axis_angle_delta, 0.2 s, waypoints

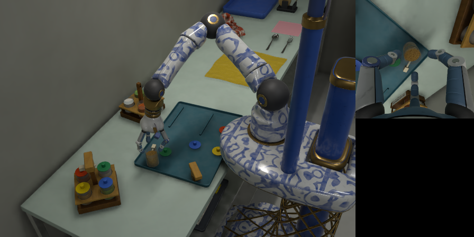R 455 223 922, 9 16 -98, 96 24 13, 63, tips 0 -40 147, 35 20 147, -34 20 147. Base. Camera -220 1063 1927, 42 -65 -63, -87 -49 -7

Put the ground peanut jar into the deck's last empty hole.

position: 0.0 0.0 -0.3; gripper: 6.4; thumb: 0.0 0.0 0.0; index: 0.0 0.1 0.0; middle: -0.1 0.0 0.0
